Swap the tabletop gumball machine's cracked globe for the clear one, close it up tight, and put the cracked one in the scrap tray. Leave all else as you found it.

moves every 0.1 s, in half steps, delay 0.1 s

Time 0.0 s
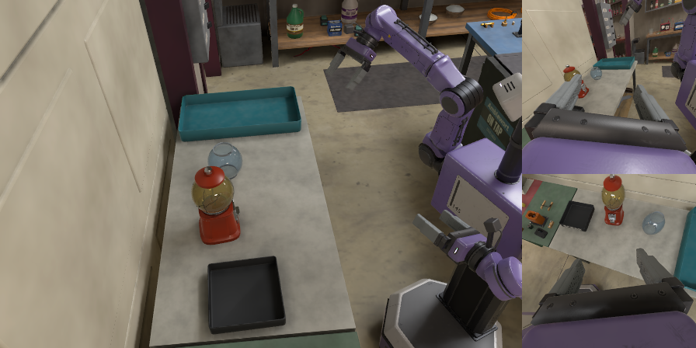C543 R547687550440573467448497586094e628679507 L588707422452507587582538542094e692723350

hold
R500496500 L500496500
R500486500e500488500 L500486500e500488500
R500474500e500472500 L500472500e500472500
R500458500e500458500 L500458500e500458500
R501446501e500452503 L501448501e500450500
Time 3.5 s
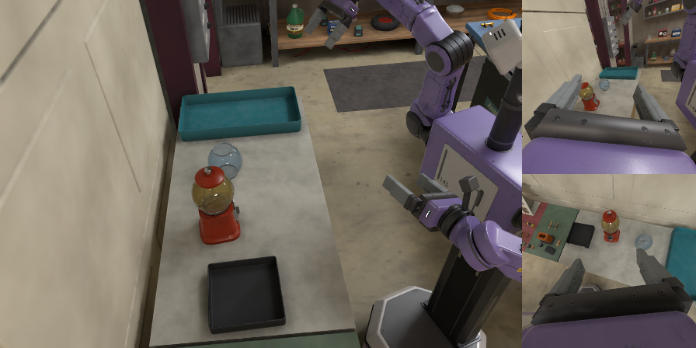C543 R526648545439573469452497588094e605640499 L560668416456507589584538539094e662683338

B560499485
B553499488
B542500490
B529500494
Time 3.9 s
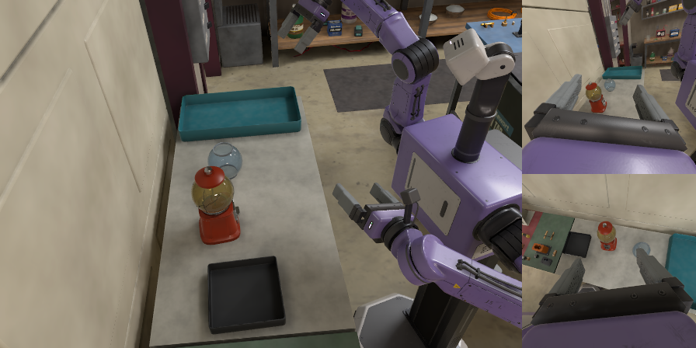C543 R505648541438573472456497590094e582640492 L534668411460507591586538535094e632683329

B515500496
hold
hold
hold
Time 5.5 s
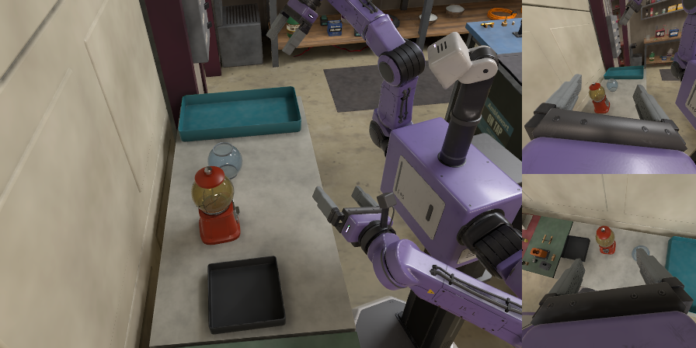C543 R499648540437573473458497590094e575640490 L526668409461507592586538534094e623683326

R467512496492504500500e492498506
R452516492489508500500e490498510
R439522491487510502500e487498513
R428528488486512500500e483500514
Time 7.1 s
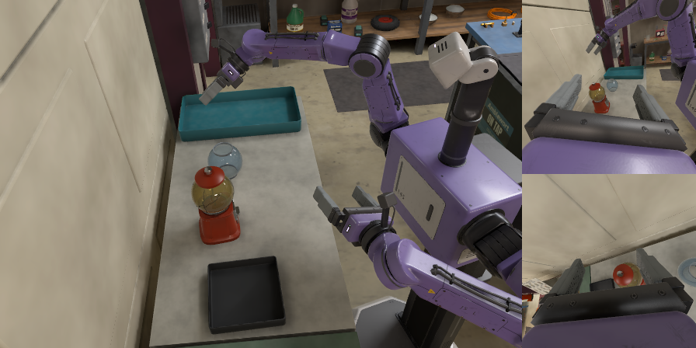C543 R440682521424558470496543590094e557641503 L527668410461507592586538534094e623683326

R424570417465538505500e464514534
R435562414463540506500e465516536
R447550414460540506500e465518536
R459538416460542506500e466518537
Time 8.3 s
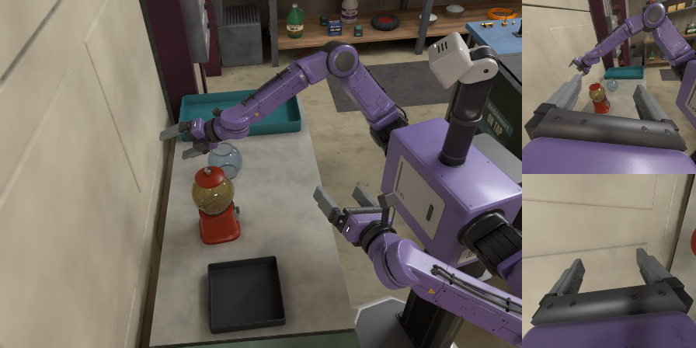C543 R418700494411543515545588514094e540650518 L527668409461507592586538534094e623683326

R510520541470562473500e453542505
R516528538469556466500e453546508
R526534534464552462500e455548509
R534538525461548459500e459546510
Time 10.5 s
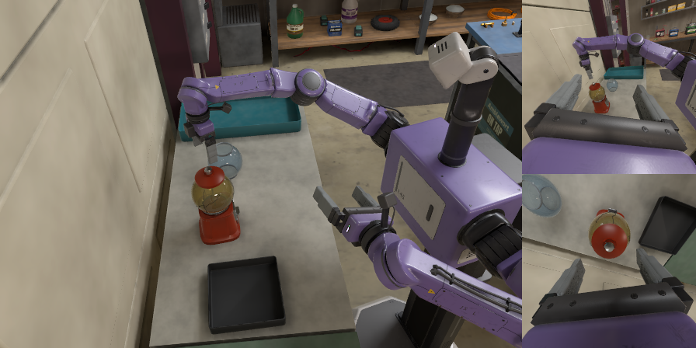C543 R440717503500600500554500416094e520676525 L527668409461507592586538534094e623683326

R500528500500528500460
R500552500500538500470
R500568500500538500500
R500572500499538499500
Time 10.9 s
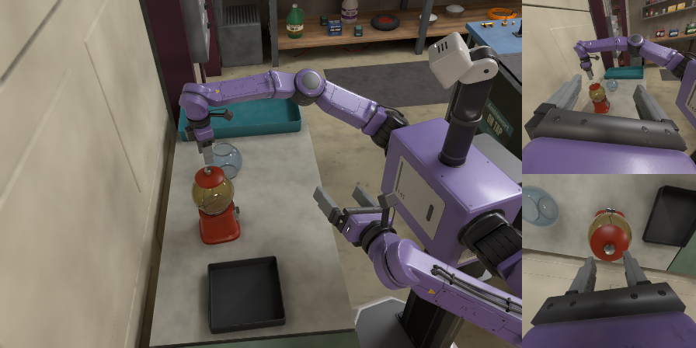C543 R440723503500600500539500408050e519677527 L527668409461507592586538534094e623683326

R500564500499538499500
R500546500500538500500
R500530500500536500500
R500514500500526500500
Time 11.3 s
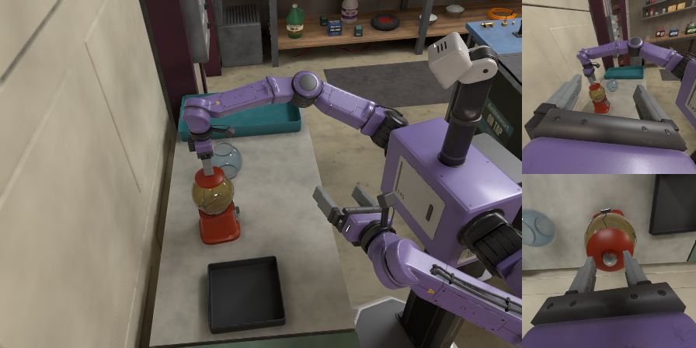C543 R440734503500600500516500401050e518681531 L526668410461507592586538534094e623683326

hold
hold
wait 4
R499502499500500500486
R499504499500500500460
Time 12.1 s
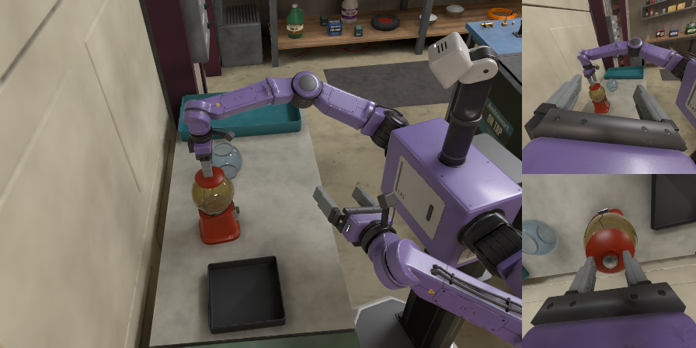C543 R439735503500600500508500400050e518682531 L527668409461507592586538534094e623683326

R499504499500500500462
hold
hold
R499504501
R499508501
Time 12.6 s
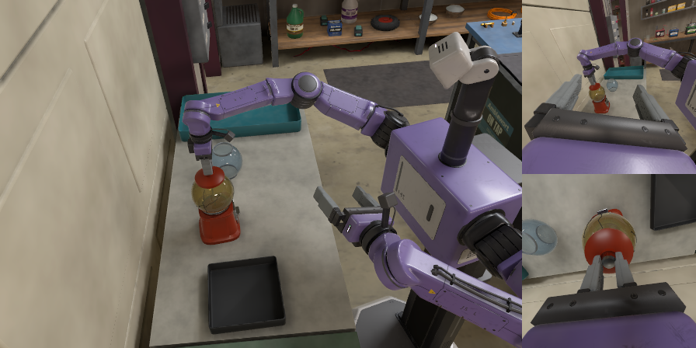C543 R439735503500600500508500400025e518682531 L527668409461507592586538534094e623683326

R499512501500492500500
R499512501500456500500
R499512501500418500500
R499512501500424500500
hold
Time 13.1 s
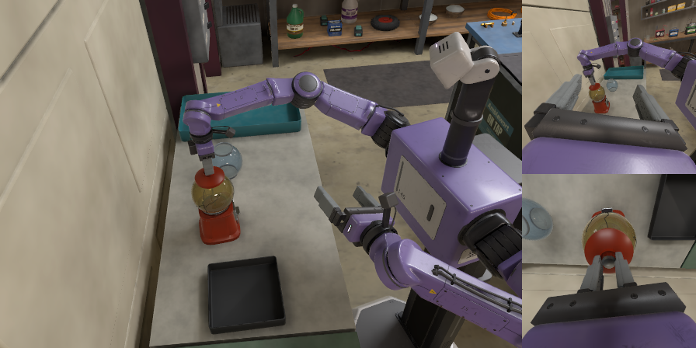C543 R439735503500600500536500407025e518682531 L527668409461507592586538534094e623683326

hold
hold
R499512501501454499500
R499510501501412499500
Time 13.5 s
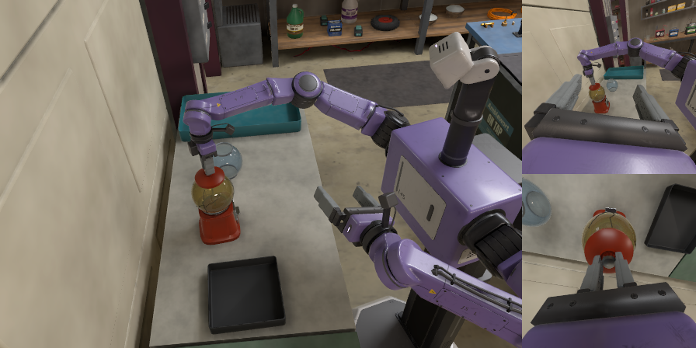C543 R439735503500600500546500411025e518682531 L527668409461507592586538534094e623683326

R499510501501382499500
R499508501500376500500
R499508501500374500500
R500508500501374501500
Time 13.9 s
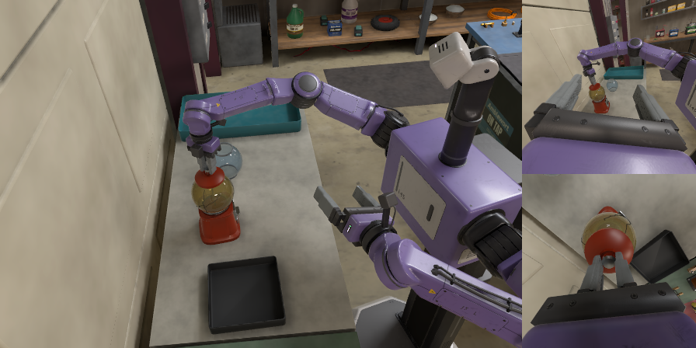C543 R439735503500600499593500462025e518682531 L527668409461507592586538534094e623683326

R500506500501374501500
R500506500501376501500
R500504500500376500500
R500504500500374500500
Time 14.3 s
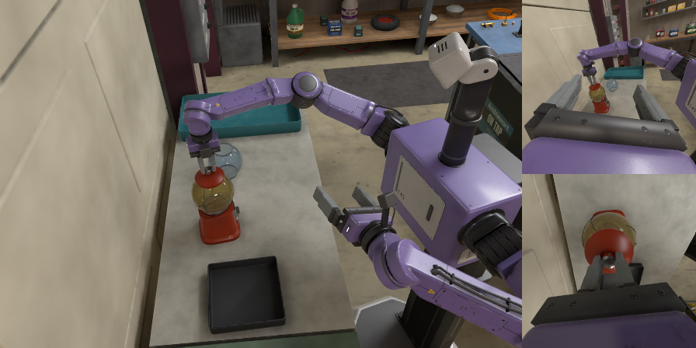C543 R439735503500600500593500538025e518682531 L527668409461507592586538534094e623683326

R500504500500374500500
R501504501500374500500
R501504501500376500500
R501504501500374500500
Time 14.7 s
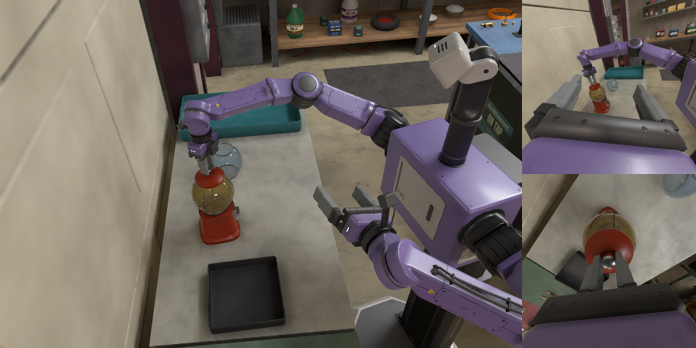C543 R439735503500600500539500592025e518682531 L527668409461507592586538534094e623683326

R501504501500374500500
R501504501500374500500
R501504501500376500500
R501504501500376500500
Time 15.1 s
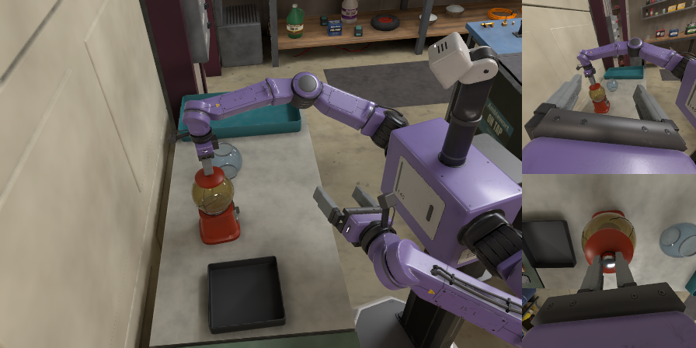C543 R439735502500600500463500593025e518682531 L527668409461507592586538534094e623683326

R501504501500376500500
R500504503500374500500
R500504503500374500500
R500504503500374500500
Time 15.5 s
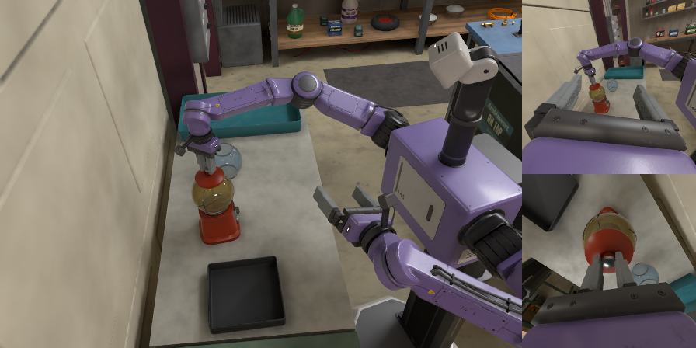C543 R439735502500600500409500541025e518682531 L527668409461507592586538534094e623683326

R500502503500376500500
R500502503500376500500
R500502503500374500500
R500502503500374500500
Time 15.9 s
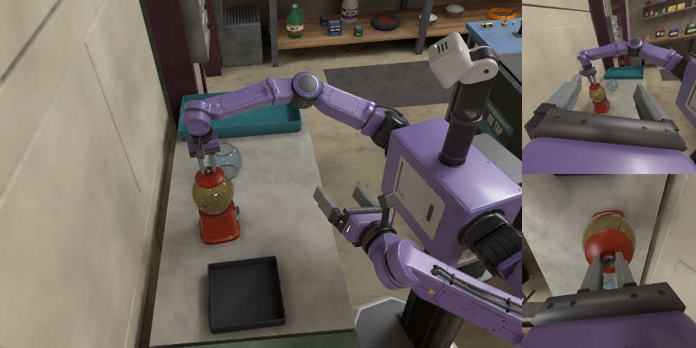C543 R439735502500600500406500465025e518682531 L527668409461507592586538534094e623683326

R500500503500376500500
R500500503500384500500
R500500503500420500500
R500500503500460500500
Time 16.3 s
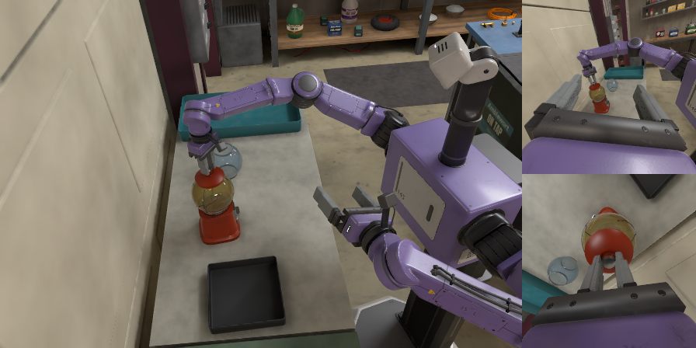C543 R439735502500600500456500410025e518682531 L527668409461507592586538534094e623683326

hold
hold
hold
R499500501500502500511
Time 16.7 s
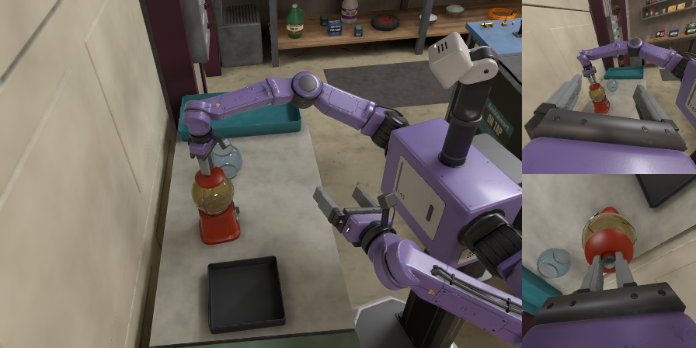C543 R439735502500600500465500406025e518682531 L527668409461507592586538534094e623683326

hold
hold
hold
R500500500500524500500
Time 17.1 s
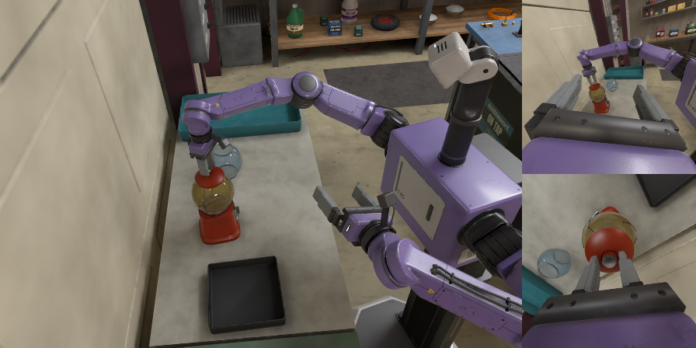C543 R439735503500600500464500407036e518682531 L526668410461507592586538534094e623683326

R500500500500570500500
R500500500500608500500
R500502500500628500500
R501502501500632500500
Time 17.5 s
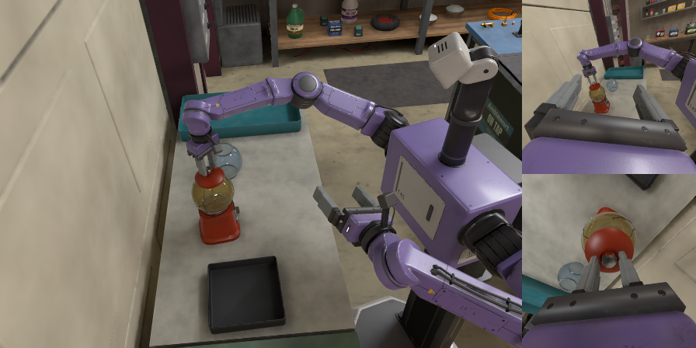C543 R439735503500600500427500431036e518682531 L527668409461507592586538534094e623683326

R501502501500634500500
R500502500500634500500
R500502500500634500500
R500502500500632500500
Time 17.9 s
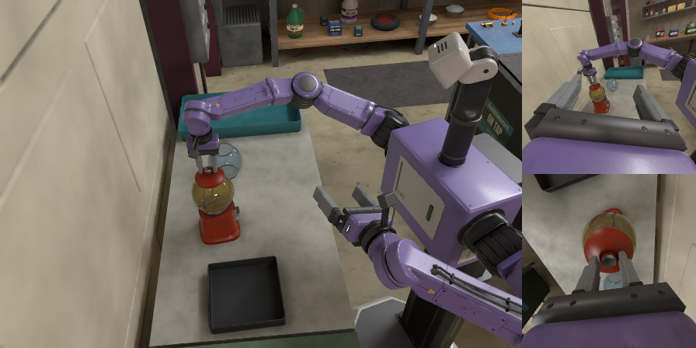C543 R439735503500600500400500508036e518682531 L527668409461507592586538534094e623683326

R500500500500632500500
R500500500500632500500
R500500500500634500500
R500500500500634500500
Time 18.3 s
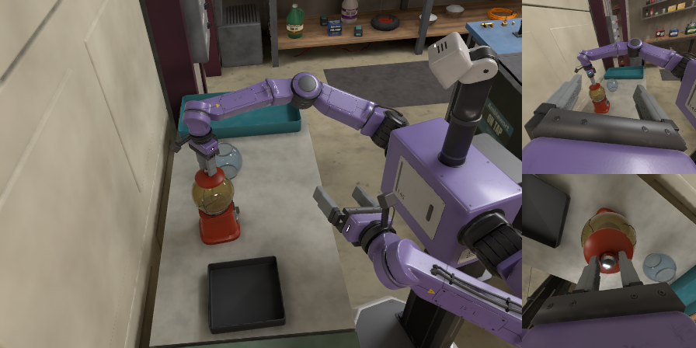C543 R439735503500600500439500579036e518683531 L527668409461507592586538534094e623683326

R501500499500634500500e501494499
R501500499500632500500
R500498500500632500500
R500500500500632500500
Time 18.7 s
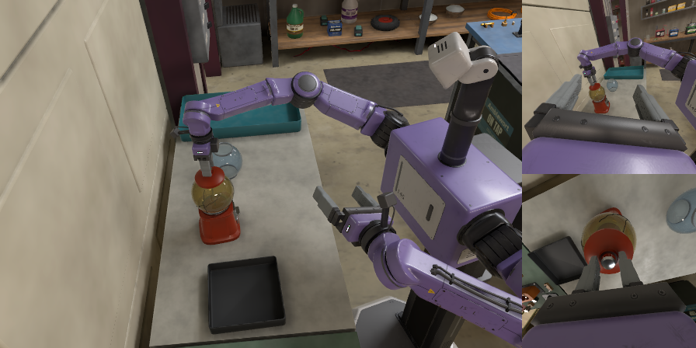C543 R439735503500600500518500598036e518682531 L527668409461507592586538534094e623683326

R500500500500634500500
R500500500500634500500
R500500500500634500500
R501500501499632499500
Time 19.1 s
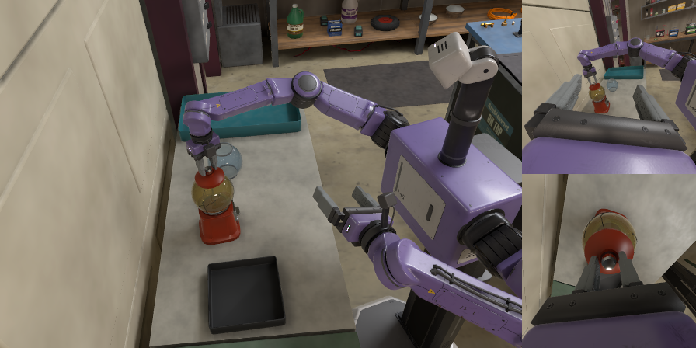C543 R439735503500600500585500553036e518682531 L527668409461507592586538534094e623683326

R501500501499632499500
R501500501500632500500
R500500500501634499500
R500500500500634500500
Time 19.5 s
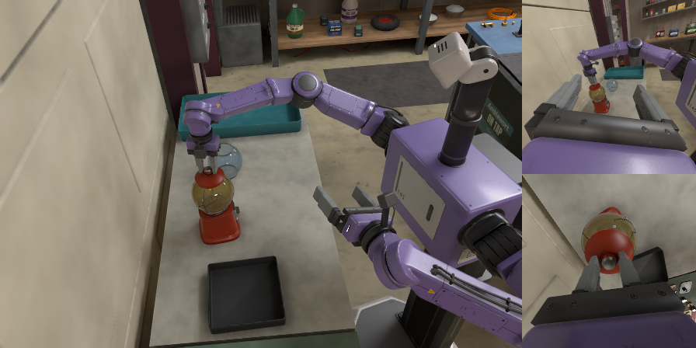C543 R439735503500600500596500473036e518682532 L527668409461507592586538534094e623683326

R500500500499634499500
R501500499500632500500
R500498500500632500500
R500498500500608500500
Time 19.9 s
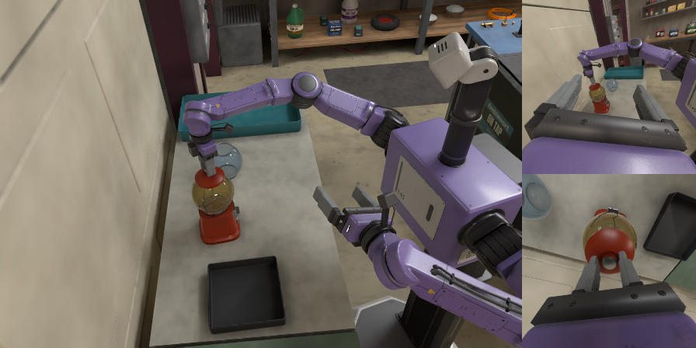C543 R439735503500600500544500410036e518683532 L527668409461507592586538534094e623683326

R500500500499564499500
hold
R500500500500504500500
R500498500500500500464
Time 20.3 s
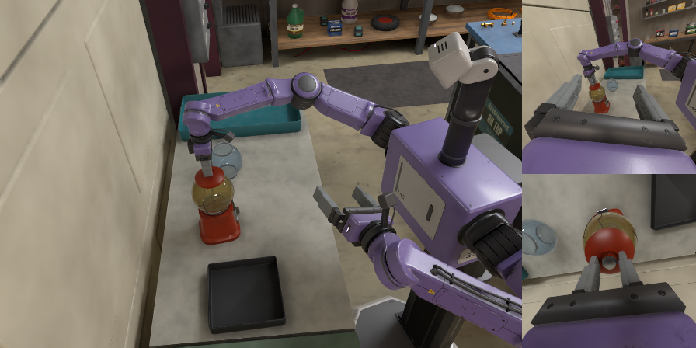C543 R439735503500600500507500400036e518683531 L527668409461507592586538534094e623683326

hold
hold
hold
hold
hold
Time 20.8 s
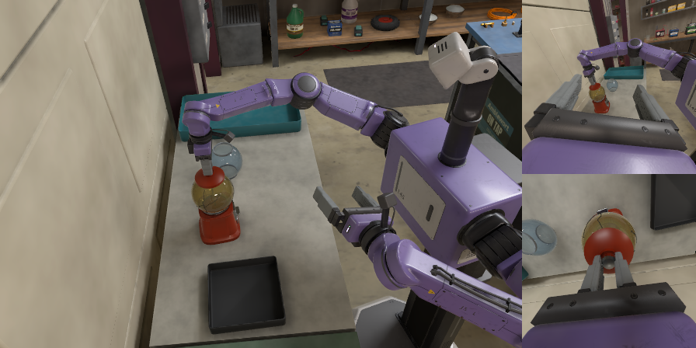C543 R439735503500600500507500400024e518683531 L527668409461507592586538534094e623683326

R501500501500454500500
R501498501500408500500
R501498501500374500500
R501498501500368500500
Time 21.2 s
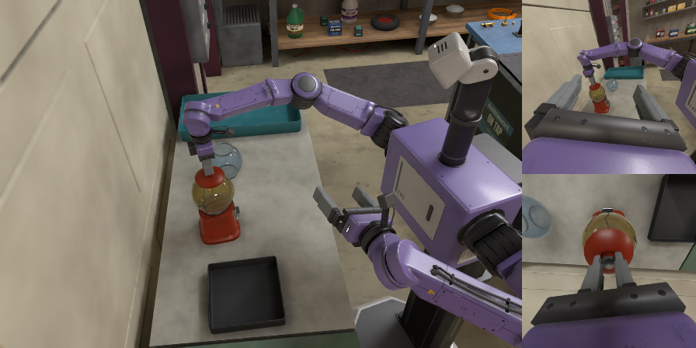C543 R439735502500600500541500409024e518683531 L526668409461507592586538534094e623683326

R501498501499368501500
R500498503499368501500
R500498503499368501500
R500498503500366500500
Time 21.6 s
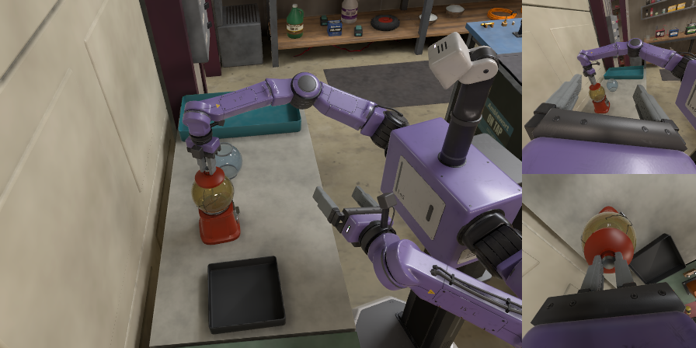C543 R439735502500600500595500468024e518683531 L526668409461507592586538534094e623683326

R500498503500368500500
R500498503500368500500
R500498503500368500500
R500498503501366501500
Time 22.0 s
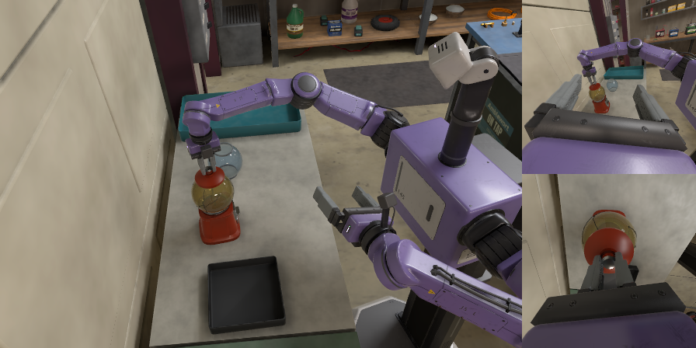C543 R439735502500600500587500549024e518682531 L527668409461507592586538534094e623683326

R500498503500366500500
R500498503499368501500
R500498503499368501500
R500498503499368501500
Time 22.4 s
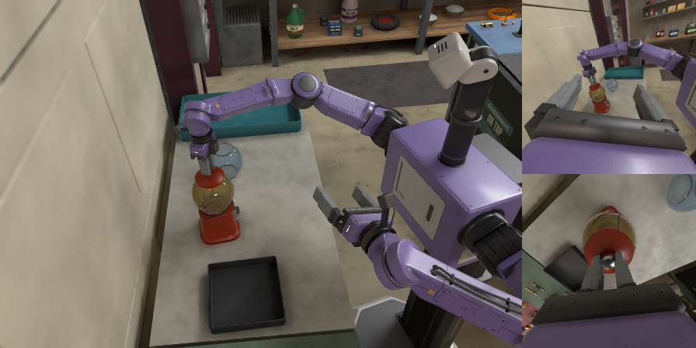C543 R439735503500600500523500597024e518682531 L527668409461507592586538534094e623683326

R500498503499366501500
R499498501499366501500
R499498501499368501500
R499498501499368501500
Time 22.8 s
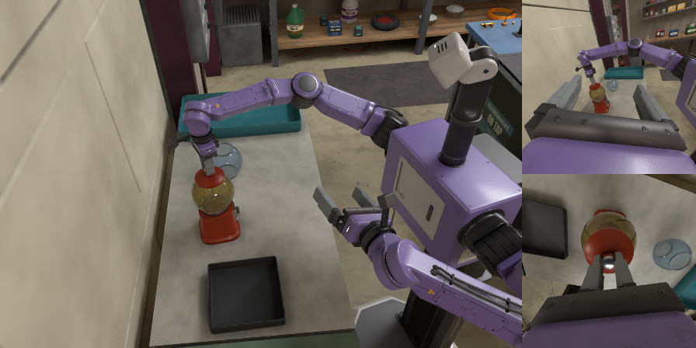C543 R439735503500600500443500582024e518682531 L527668409461507592586538534094e623683326

R499498501499368501500
R499496501500366500500
R499496501500366500500
R501496501500368500500
